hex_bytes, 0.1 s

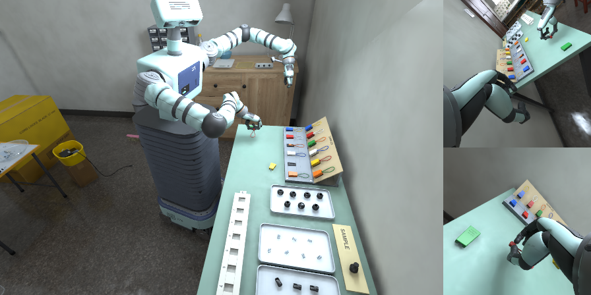R 127 647 952, 9 100 2, 97 -8 -25, 0, tips 14 28 90, 16 46 92, 5 36 59. L 329 526 1187, 0 100 0, -8 0 100, 16, tips 14 -19 90, 14 -60 92, 5 -36 62. Base. Camera 688, -4 62 79, 100 6 0

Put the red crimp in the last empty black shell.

7B483070383681D758FFF800800800800800800800800800800800800800800800CA5800800800800800800800800800800800800
